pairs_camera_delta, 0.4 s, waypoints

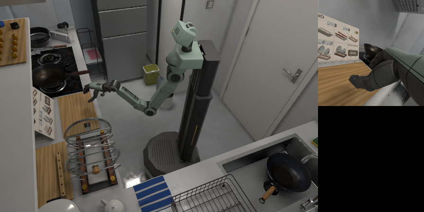R -539 -78 1742, -52 62 59, -74 -67 4, 62, tips 65 23 143, 28 104 150, 5 103 150, -16 104 146. Base. Camera 2198, 6 -68 -73

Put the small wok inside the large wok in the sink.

position x=-84 y=-103 z=+65 rotation rx=-2.6 ry=+12.3 rz=+12.5 grip=+1 thumb thumb_x=+0 thumb_y=+0 thumb_z=+0 index index_x=+0 index_y=+0 index_z=+0 middle middle_x=+0 middle_y=+0 middle_z=+0 ring ring_x=+0 ring_y=+1 ring_z=+0 | base forward=+0 left=+0 turn_left=+0.0
